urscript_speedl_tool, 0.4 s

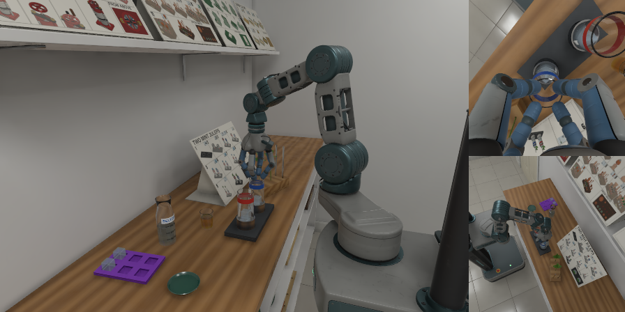R 73 398 1024, 0 100 0, -93 0 36, 31, tips 0 -25 157, 25 0 157, 0 25 158, -25 0 157. Base. Camera 564, -1 31 95, 100 2 0

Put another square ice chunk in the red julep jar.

speedl(in_tool([0.067, 0.050, -0.062, 0.00, 0.00, 0.00]), a=5)
rq_move(206)
set_thumb([0.000, 0.000, 0.000])
set_index([0.000, 0.000, 0.000])
set_middle([0.000, 0.000, 0.000])
set_ring([0.000, 0.000, 0.000])
set_base([0.000, 0.000, 0.000])
